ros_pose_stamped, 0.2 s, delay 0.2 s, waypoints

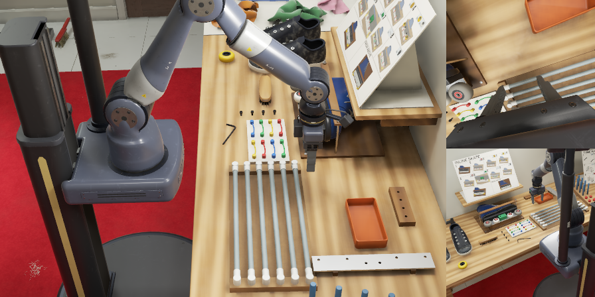R 517 -53 113, 0 0 -100, -5 -100 0, 68. Base. Camera 326 -1271 1144, -2 78 -63, 100 0 -4
pose: {position: {x: 0.5166, y: -0.0529, z: 0.1134}, orientation: {x: 1.000, y: -0.026, z: 0.001, w: 0.001}}
gripper: {position: 0.0682}
base: {forward: 0.0000, left: 0.0000, turn_left: 0.000}

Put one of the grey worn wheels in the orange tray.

pose: {position: {x: 0.5197, y: 0.0957, z: 0.1133}, orientation: {x: 0.992, y: -0.124, z: -0.001, w: -0.002}}
base: {forward: -0.0002, left: -0.0002, turn_left: -0.001}
